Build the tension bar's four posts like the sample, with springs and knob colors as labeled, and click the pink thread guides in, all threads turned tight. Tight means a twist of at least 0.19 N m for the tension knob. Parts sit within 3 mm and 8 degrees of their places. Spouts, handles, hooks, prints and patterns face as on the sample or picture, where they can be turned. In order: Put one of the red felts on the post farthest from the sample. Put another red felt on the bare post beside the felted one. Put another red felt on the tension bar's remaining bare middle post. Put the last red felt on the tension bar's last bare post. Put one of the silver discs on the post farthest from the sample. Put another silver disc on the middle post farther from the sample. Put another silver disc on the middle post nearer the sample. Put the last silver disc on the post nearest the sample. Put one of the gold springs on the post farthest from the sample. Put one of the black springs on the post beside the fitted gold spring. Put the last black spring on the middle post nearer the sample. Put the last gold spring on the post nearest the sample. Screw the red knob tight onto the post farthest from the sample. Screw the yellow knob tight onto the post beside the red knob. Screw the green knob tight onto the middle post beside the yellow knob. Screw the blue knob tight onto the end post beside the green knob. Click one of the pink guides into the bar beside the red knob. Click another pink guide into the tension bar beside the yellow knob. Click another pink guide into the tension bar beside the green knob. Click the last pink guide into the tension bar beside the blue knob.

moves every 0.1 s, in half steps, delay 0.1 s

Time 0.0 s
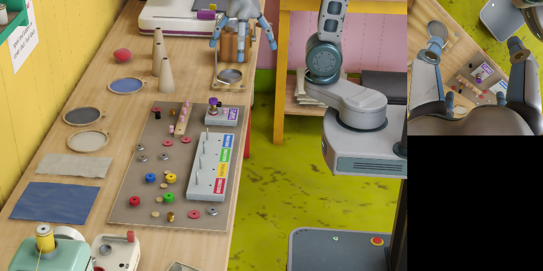C532 R529718726500600500487500401161t500407658i593500658m500593658r407500658e599662726

hold
B505500502
B517500508
B533500516
B545501523
B550501525
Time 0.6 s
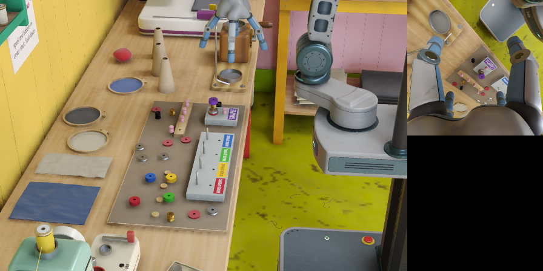C532 R515718723500600500491500400161t500407658i593500658m500593658r407500658e585662726

B549501523
B541501519
B528501514
hold
hold
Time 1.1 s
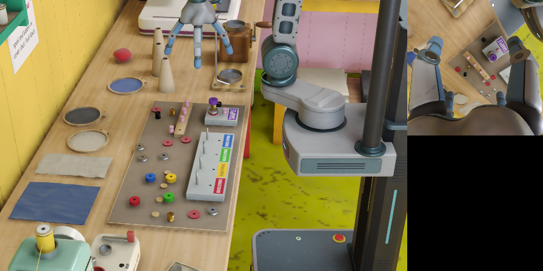C532 R495718717500600500498500400161t500407658i593500658m500593658r407500658e564662724

hold
hold
hold
hold
R492500500t500505500i495500500m500495500r505500500
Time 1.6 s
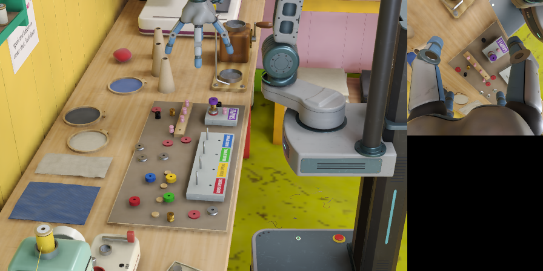C532 R496718717500600500497500400161t500407658i593500658m500593658r407500658e565662725

R477500499t500511500i489500500m500489500r511500500e481500486
R465502500500504500500t500512500i488500500m500489500r511500500e474500461
R459502498500508500500t500511500i489500500m500489500r511500500e470500441
R453504496500512500500t500511500i489500500m500489500r511500500e466500439
R451504497502514501500t500511500i489500500m500489500r511500500e458498460
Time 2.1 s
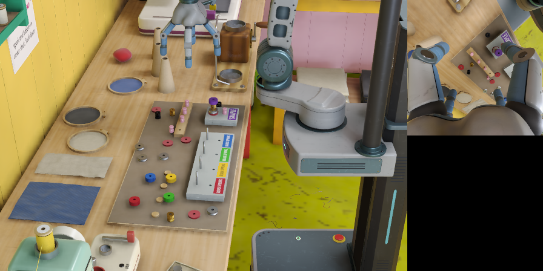C532 R486720717500600499492499400136t500423658i578500658m500578658r422500658e558662715

R448506499502514501500t500511499i490500499m500490499r510500499
R446512500501514503500t500511500i490500500m500490500r510500500
R448522499499514502500t500511500i489500500m500489500r511500500
R451528497500514500500t500512500i488500500m500488500r512500500
R454532499500516500500t500512500i489500500m500489500r511500500
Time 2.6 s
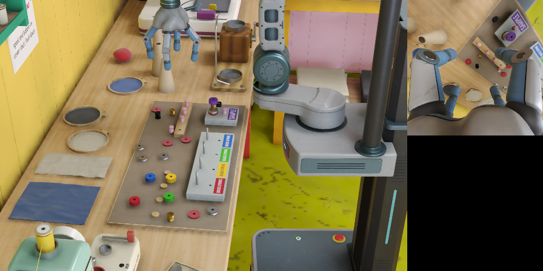C532 R473724717501600500479500402102t500441658i562500658m500562658r438500658e544662712

R459538498501516503500t500512500i489500500m500489500r511500500
R465542500501514503500t500512500i488500500m500488500r512500500
R471546499500514500500t500512500i488500500m500488500r512500500
R475548499500514500500t500512500i488500500m500488500r512500500
R482550499499514502500t500512500i487500500m500487500r513500500
